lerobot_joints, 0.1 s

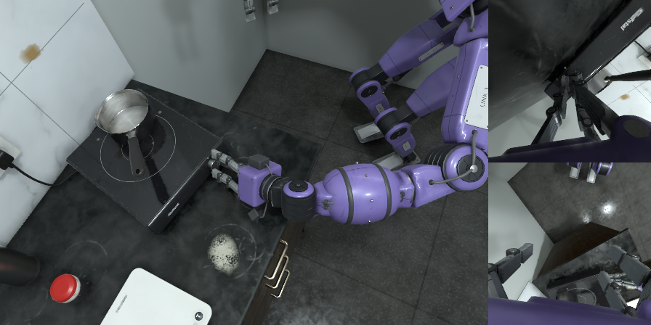R joints 129 56 -53 95 -77 115 -106, 574 -46 277, 0 0 -100, 0 100 0, 128. L joints 64 62 -15 76 118 -51 -97, 776 227 56, 52 -78 -36, 80 30 52, 11. Torso joints 269. Camera 754 658 841, -4 -47 -88, -94 32 -13
{"right_j1.pos": 128.9, "right_j2.pos": 55.7, "right_j3.pos": -53.1, "right_j4.pos": 95.5, "right_j5.pos": -76.7, "right_j6.pos": 115.3, "right_j7.pos": -106.4, "right_grip.pos": 100, "left_j1.pos": 63.9, "left_j2.pos": 62.4, "left_j3.pos": -14.9, "left_j4.pos": 76.0, "left_j5.pos": 118.2, "left_j6.pos": -51.1, "left_j7.pos": -96.9, "left_grip.pos": 9, "t1.pos": 269.1}

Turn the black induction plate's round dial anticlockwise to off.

{"right_j1.pos": 128.8, "right_j2.pos": 55.7, "right_j3.pos": -53.2, "right_j4.pos": 95.5, "right_j5.pos": -76.8, "right_j6.pos": 115.2, "right_j7.pos": -106.5, "right_grip.pos": 100, "left_j1.pos": 64.5, "left_j2.pos": 63.2, "left_j3.pos": -16.5, "left_j4.pos": 75.8, "left_j5.pos": 119.6, "left_j6.pos": -50.1, "left_j7.pos": -88.0, "left_grip.pos": 9, "t1.pos": 269.9}
